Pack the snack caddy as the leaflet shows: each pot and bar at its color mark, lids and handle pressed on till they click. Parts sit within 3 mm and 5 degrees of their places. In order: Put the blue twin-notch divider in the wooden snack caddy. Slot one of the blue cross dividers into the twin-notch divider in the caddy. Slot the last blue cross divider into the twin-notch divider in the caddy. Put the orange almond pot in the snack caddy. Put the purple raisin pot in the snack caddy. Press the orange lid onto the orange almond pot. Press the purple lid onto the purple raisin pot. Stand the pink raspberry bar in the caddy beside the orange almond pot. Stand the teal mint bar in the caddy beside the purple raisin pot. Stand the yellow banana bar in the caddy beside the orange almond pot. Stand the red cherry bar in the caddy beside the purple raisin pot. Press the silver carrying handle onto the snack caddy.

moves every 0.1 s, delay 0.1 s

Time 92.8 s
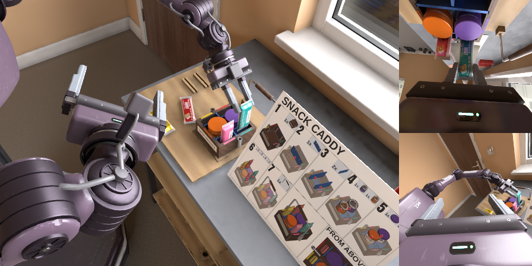C552 R472603353493517598590543499110e401615269 L534693417542564436583500555035e440622496

L499522499500500500500
L499520500
L499513500
L498506499
L498502500
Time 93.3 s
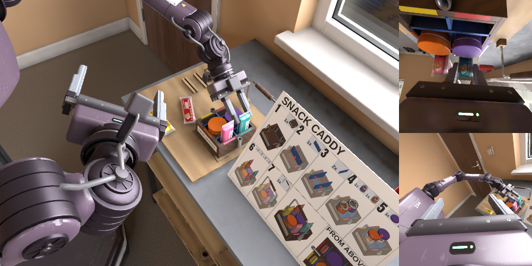C552 R472603353493517598590543499110e401615269 L534702417542564436583500555035e441626493

hold
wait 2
L499500500500500500514
L499500500500500500510
hold
hold
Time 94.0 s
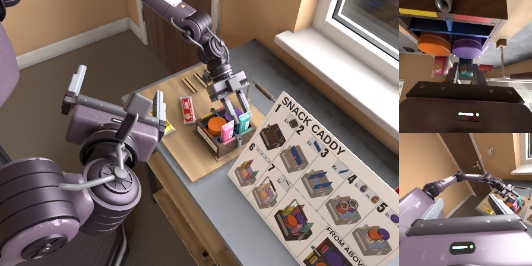C552 R472603353493517598590543499110e401615269 L534702417542564436583500555046e441626493

hold
hold
L498489500
L498475501501501499500
L493467502504505495500
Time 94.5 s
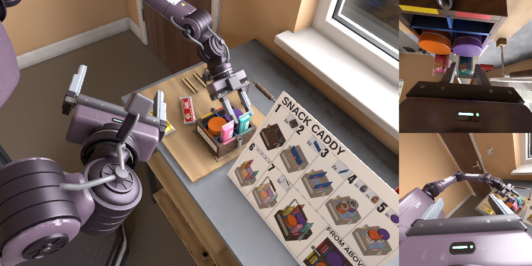C552 R472603353493517598590543499110e401615269 L534698417542564436584500555045e440624495

L485470504509511489500
L479481507513517484500e489483513
L475495509515522481500
L473504510516524479500
L472507510516524478500
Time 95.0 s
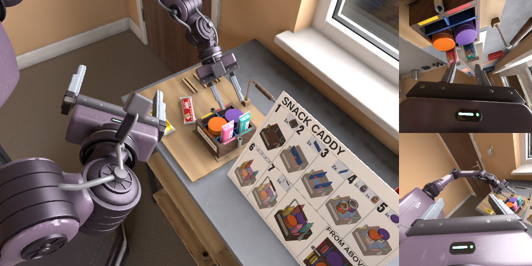C552 R472603353493517598590543499110e401615269 L523690422541566438591463520045e433617503

L471507510517524479500
L472507510517524479500
L472508509516524479500
L472509509516525479500
L472508510516525479500
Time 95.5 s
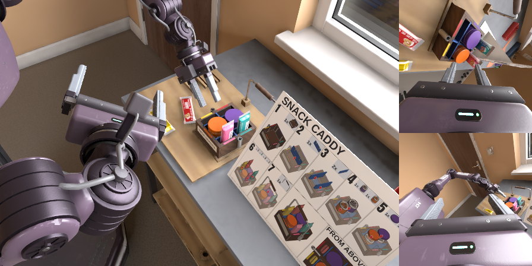C552 R472603353493517598590543499110e401615269 L507695427540569440565432465045e423614509

L472508510516525480500
L472509510517525480500
L472509510516525480500
L472509510516526480500
L472510510516526480500
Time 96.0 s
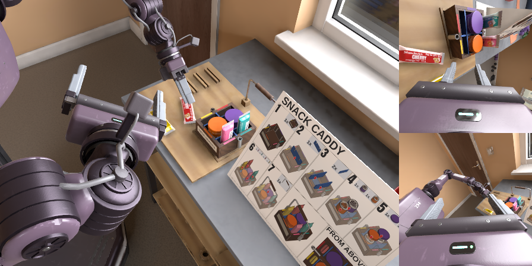C552 R472603353493517598590543499110e401615269 L491701434539572443503437422045e413611513

L472510509516526481500
L472511509516527481500
L472511510516527481500
L472511510515527481500
L472511509515527481500
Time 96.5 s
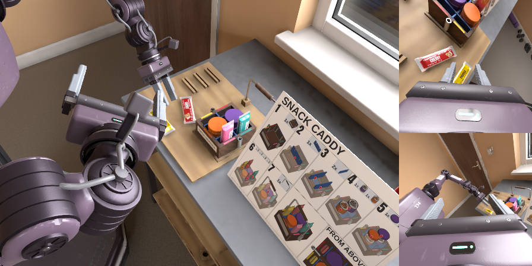C552 R472603353493517598590543499110e401615269 L477707439538575445450467420045e405607515

L472512509515526482500
L476513508513523485500
L483514507510518488500
L489512504506511493500
hold
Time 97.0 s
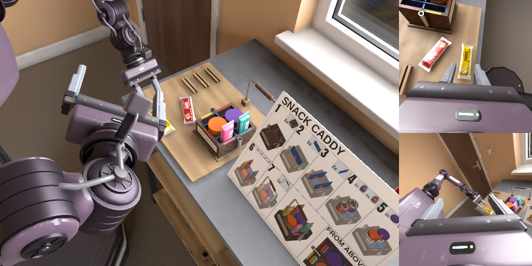C552 R472603353493517598590543499110e401615269 L467714443537577447419499442045e403606516

L499500500501501499500
L499499500
hold
L500503497
L503510493
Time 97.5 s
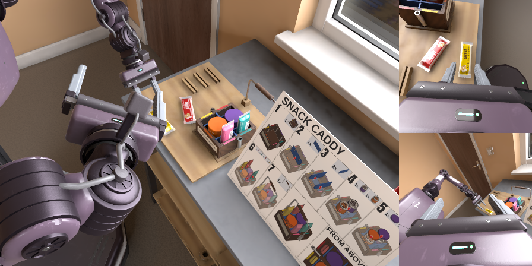C552 R472603353493517598590543499110e401615269 L467715442537577448418500442045e403606515

L503516493
L501518496
L499516499
L499511500
L498506500
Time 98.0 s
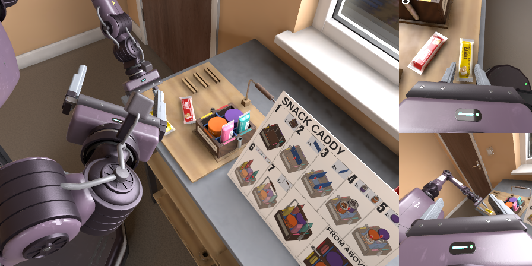C552 R472603353493517598590543499110e401615269 L468723440537577448418500442045e410611514

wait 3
L499499500500500500460
L499499500500500500460
L500499500500500500460
hold
L499499499
